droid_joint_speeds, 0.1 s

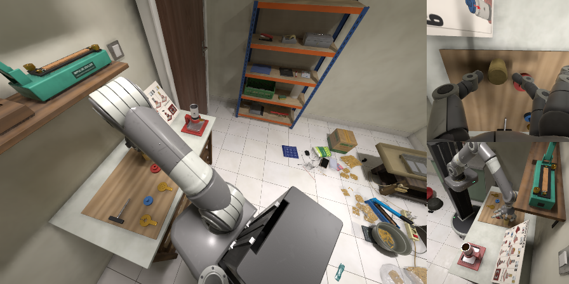R joints -14 42 -11 93 -3 53 136, 652 56 889, 1 0 -100, -88 -47 0, 61, tips 0 -43 176, 30 125 157, 0 41 178, -30 122 159. Torso joints 765. Base. Camera -6 104 1627, 44 -43 -79, -71 -71 0

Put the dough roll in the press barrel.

[0.00, -0.01, 0.00, 0.01, 0.00, 0.00, 0.00, 0.60, 0.000, 0.022, 0.000, 0.000, 0.000, 0.000, 0.000, -0.022, 0.000, 0.000, 0.000, 0.000, 0.000, 0.000, 0.000, 0.00]
